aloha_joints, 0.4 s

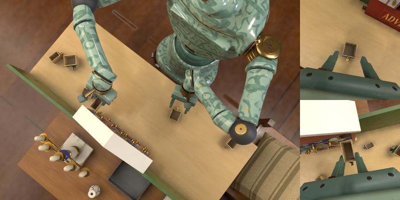R joints 114 31 -89 90 116 -105 92, 609 -142 262, 35 0 -93, 0 -100 0, 29. L joints 110 25 -122 137 82 -107 169, 421 132 81, 55 15 -83, 26 -97 0, 64. Torso joints 253. Base. Camera 569 84 1335, -8 -6 -100, -62 79 0
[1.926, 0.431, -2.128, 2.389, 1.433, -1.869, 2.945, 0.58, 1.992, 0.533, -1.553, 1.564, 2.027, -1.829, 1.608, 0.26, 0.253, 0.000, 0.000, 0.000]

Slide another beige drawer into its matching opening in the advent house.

[1.846, 0.447, -2.128, 2.355, 1.371, -1.884, 2.927, 0.58, 1.973, 0.515, -1.543, 1.509, 2.004, -1.813, 1.564, 0.00, 0.255, 0.000, 0.000, 0.000]
